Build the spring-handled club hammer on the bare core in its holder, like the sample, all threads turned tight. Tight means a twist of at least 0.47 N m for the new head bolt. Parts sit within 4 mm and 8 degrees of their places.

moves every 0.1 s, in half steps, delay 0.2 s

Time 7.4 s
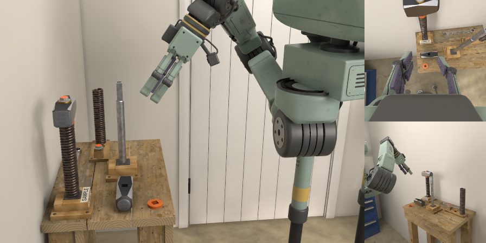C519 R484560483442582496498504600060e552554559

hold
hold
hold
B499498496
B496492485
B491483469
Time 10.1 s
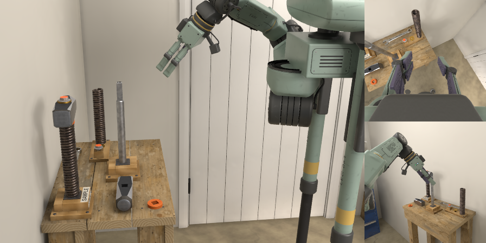C519 R490565562443579521535500594060e586551607

R408560510502498510500
R410558509502498510500
R408558512502500510500
R408560512504500509500
R408560512504500509500
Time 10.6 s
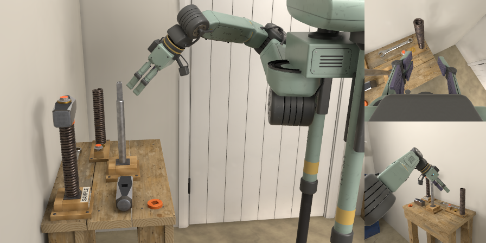C519 R467579565438575522534500594060e573554609

R413562513502500508500
R419564516501500506500
R429566520
R441558519
R456544514
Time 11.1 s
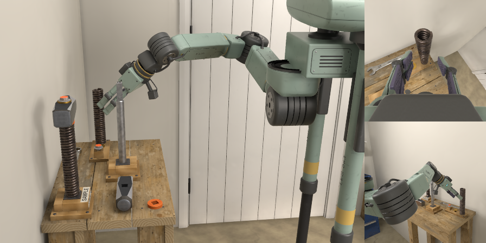C519 R445596569434571524534500594060e557560610

R472530510
R483518506
R493508504
R498502500
hold
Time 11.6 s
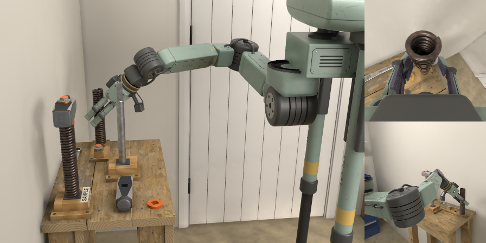C519 R436605572434571524534500594060e550565610

R500500500500500500460
R500500500500500500460
R500500500500500500460
R500500500500500500460
R500500500500500500460
R500500500500500500463
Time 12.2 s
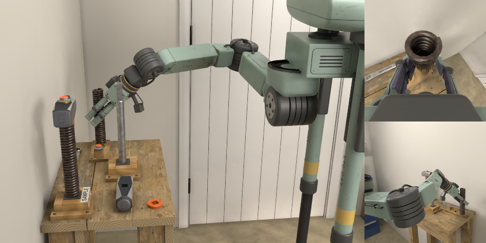C519 R436605572434571524534500594046e550565610

hold
hold
hold
hold
R500492500
R500482500
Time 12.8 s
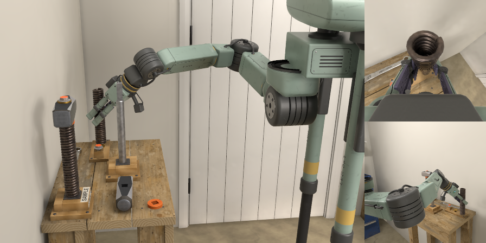C519 R436605572433571524534501594033e550566610

R500462502
R502446500e499480496
R507432494502498500500
R513424483500494500500
R526416468500490500500
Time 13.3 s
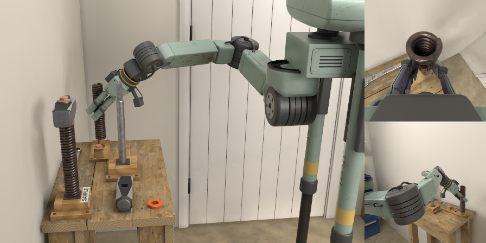C519 R436599572434571524534501594033e550563609

R535414453500486500500
R541414446498484500500
R543418444498484500500
R541420444498484500500
R543420442498482500500
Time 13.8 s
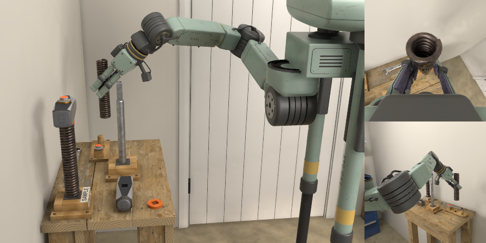C519 R443578563432571517525501597033e553553608

R543422444500482500500
R543422444500484502500
R544420439500486502500
R542422438498486502500e489474486
R537430443498488502500e467492489
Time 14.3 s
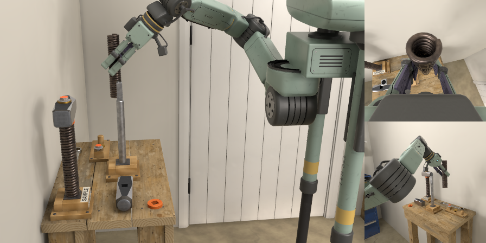C519 R454558548430571506510501599033e556546605

R531442454500492500500e461496488
R522458469502494500500
R512472481
R506484490
hold
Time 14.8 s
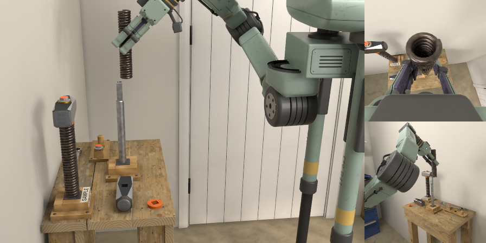C519 R463542535430571500501501600033e550541601

R500498500
hold
hold
R500496500498500500500
R498496500
hold
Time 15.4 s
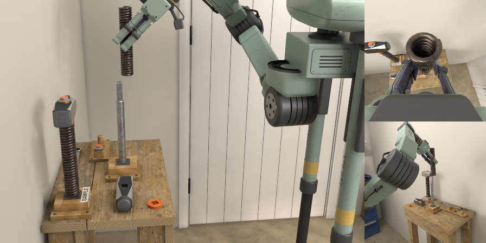C519 R463541534429571500501501600033e549540601

R500496500
R502496500
hold
R502498498
R498498490e485502497
R493496477e467502491
R486498462e451500484
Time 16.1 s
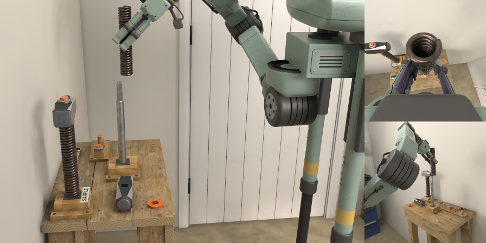C519 R463540534429571499501501600033e549540601

R484498454
R488500464
R493500477498500500500
R498504490
R500508498
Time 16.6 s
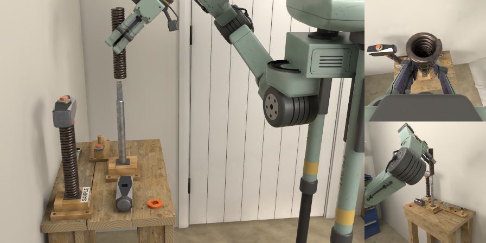C519 R459541525430571500501501600033e540538597

R502510500500498500500
R502510500
R502510500
R502510502
R502508502
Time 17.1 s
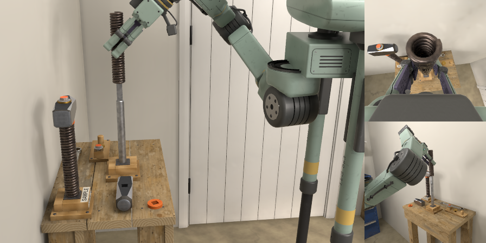C519 R459543524430571498500502600033e539539597

R502508500
hold
hold
hold
hold
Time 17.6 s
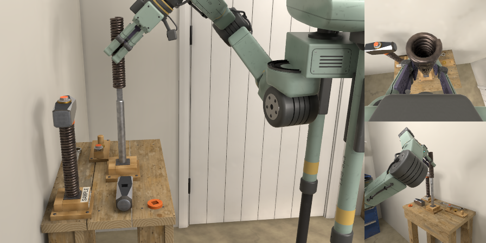C519 R459546524430571498500502600033e539541598

R500508500
R500522500
R502544502
R502562502
R502576502
R502582500
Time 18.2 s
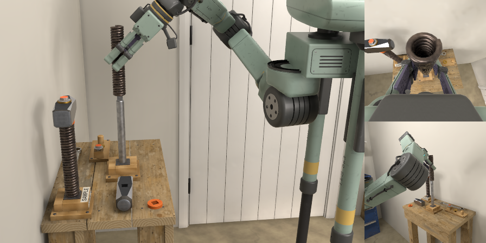C519 R459553524430571499500502600033e539543599

R502584500
R502584500
R502584502
R502582500e496540511
R502580500
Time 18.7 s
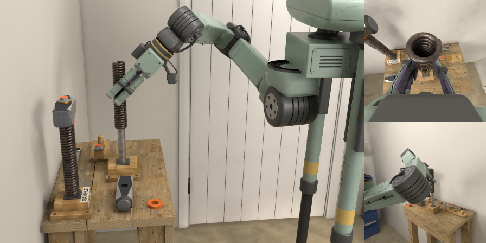C519 R459576524429571498500502600033e541552603

R502576500
R502560502
R504542501
R502526502
R502520500500500500521
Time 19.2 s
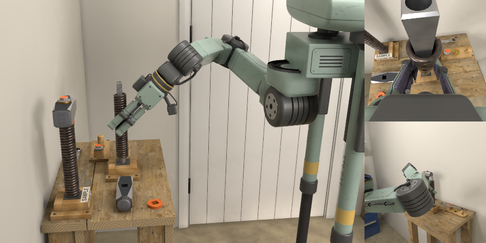C519 R459596524429571498500502600033e540562606

hold
hold
hold
hold
hold
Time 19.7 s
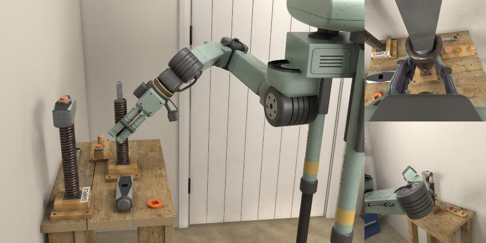C519 R459599524429571498500502600050e540564607

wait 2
R506494501
R516484500
R527474500
R535468501502500498500
R538478496501500494500
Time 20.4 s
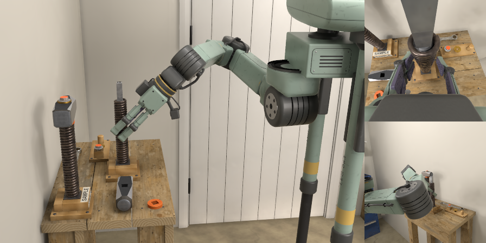C519 R461597524429571498500502600054e541563607

R538492488501500487500
R543512472503498477500
R547524455507492466500
R543530435511484459500
R534534421513478458500e402466437
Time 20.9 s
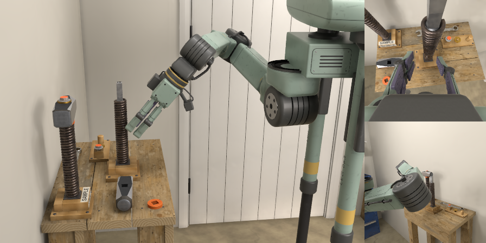C519 R472595520439579499499500600054e542558606

R528538414513474458500e394478429
R524538415511472459500
R522536415509472459500
R520536416508470461500
R519538418504470464500
